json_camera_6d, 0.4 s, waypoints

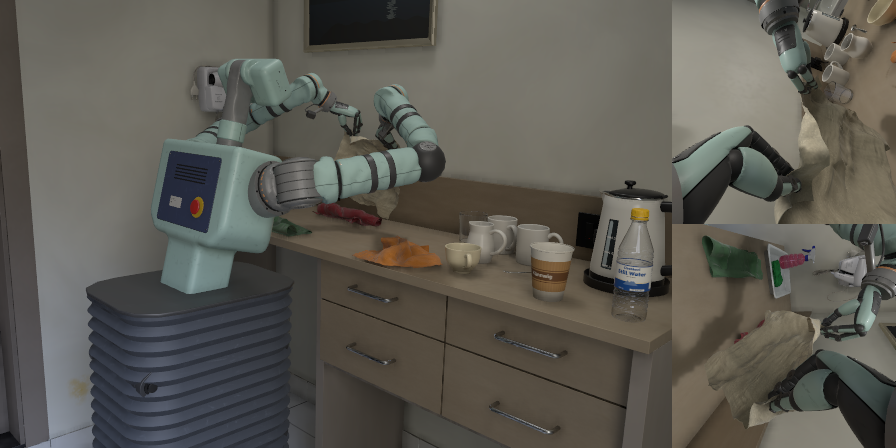R 172 -212 1850, 51 69 51, -57 -17 80, 0, tips 11 35 106, 19 39 105, 4 42 106. L 59 -277 1965, 28 79 55, -96 18 23, 0, tips 12 -29 105, 15 -39 104, 2 -38 105. Base. Camera 1259, 2 -98 -20
{"right": {"position": [0.172, -0.212, 1.850], "rotation": [-0.643, 0.703, -0.304, -0.570, -0.174, 0.803], "gripper": 0.000, "thumb": [0.011, 0.035, 0.106], "index": [0.019, 0.039, 0.105], "middle": [0.004, 0.042, 0.106]}, "left": {"position": [0.059, -0.277, 1.965], "rotation": [-0.083, 0.588, -0.805, -0.955, 0.183, 0.232], "gripper": 0.000, "thumb": [0.012, -0.029, 0.105], "index": [0.015, -0.039, 0.104], "middle": [0.002, -0.038, 0.105]}, "base": [0.000, 0.000, 0.000]}

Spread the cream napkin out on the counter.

{"right": {"position": [0.193, -0.222, 1.836], "rotation": [-0.668, 0.672, -0.321, -0.562, -0.171, 0.810], "gripper": 0.000, "thumb": [0.015, 0.058, 0.097], "index": [0.016, 0.027, 0.099], "middle": [0.004, 0.034, 0.102]}, "left": {"position": [0.070, -0.267, 1.963], "rotation": [-0.294, 0.646, -0.705, -0.906, 0.046, 0.421], "gripper": 0.000, "thumb": [0.014, -0.047, 0.099], "index": [0.017, -0.030, 0.101], "middle": [0.004, -0.034, 0.103]}, "base": [0.000, 0.000, 0.000]}
